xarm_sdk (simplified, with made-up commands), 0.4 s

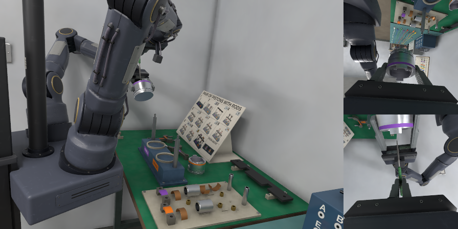R 331 -19 458, 23 86 -45, -96 26 0, 7. L 316 -66 330, -25 -92 -31, 97 -26 -1, 72. Base. Camera -284 -789 484, 71 66 -25, 70 -71 10
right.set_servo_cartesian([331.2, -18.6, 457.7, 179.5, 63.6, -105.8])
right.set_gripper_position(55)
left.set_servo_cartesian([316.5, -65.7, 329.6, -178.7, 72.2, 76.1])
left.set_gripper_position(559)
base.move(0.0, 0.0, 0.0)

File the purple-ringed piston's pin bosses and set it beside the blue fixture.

right.set_servo_cartesian([327.4, -18.8, 452.9, 181.7, 62.3, -103.0])
right.set_gripper_position(0)
left.set_servo_cartesian([316.6, -65.6, 330.0, -178.6, 72.3, 76.2])
left.set_gripper_position(483)
